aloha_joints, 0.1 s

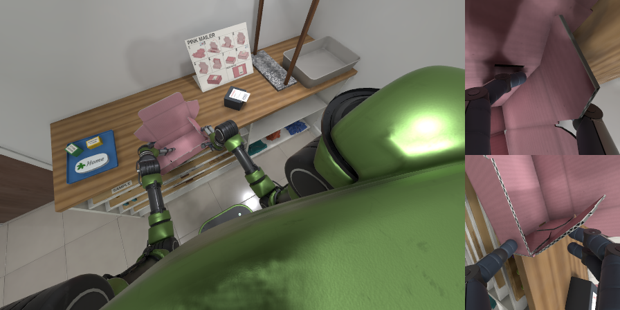R joints -7 -6 118 13 -98 5, 542 -125 886, 79 22 -57, 60 -12 79, 64, tips 0 -41 145, 12 40 147, -12 40 146. L joints -8 1 93 -25 -24 -110, 652 114 835, 61 -42 -68, 76 56 33, 42, tips 0 9 148, 12 -29 147, -12 -72 149. Torso joints 609. Base. Camera 83 -31 1594, 38 -21 -90, -48 -87 0
[-0.136, 0.014, 1.623, -0.433, -0.416, -1.921, 0.33, 0.000, 0.009, 0.148, 0.012, -0.029, 0.147, -0.012, -0.072, 0.149, -0.117, -0.099, 2.060, 0.220, -1.707, 0.096, 0.51, 0.000, -0.041, 0.145, 0.012, 0.040, 0.147, -0.012, 0.040, 0.146, 0.609, 0.000, 0.000, 0.000]

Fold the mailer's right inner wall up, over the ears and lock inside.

[-0.139, 0.011, 1.600, -0.492, -0.390, -1.884, 0.32, 0.000, 0.005, 0.146, 0.012, -0.037, 0.149, -0.012, -0.068, 0.150, -0.145, -0.093, 2.056, 0.177, -1.706, 0.091, 0.49, 0.000, -0.039, 0.146, 0.012, 0.039, 0.147, -0.012, 0.040, 0.147, 0.609, 0.000, 0.000, 0.000]
